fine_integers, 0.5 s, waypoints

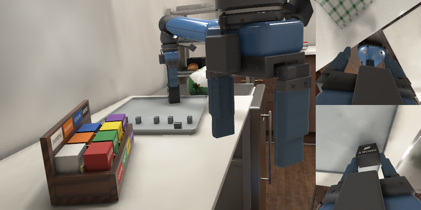R 229 -689 85, 0 0 -100, -34 -94 0, 61. L 562 156 165, 0 0 -100, 0 -100 0, 94. Base. Camera 787 418 287, -39 -89 -23, -91 42 -8
22930,-68893,8536,-30916,5479,-7,6064,56189,15575,16480,-31413,0,8,9400,0,0,0

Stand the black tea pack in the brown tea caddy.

24601,-66986,16137,-30961,5351,-31,5889,56247,15603,16387,-31413,1,5,9400,-8,6,0
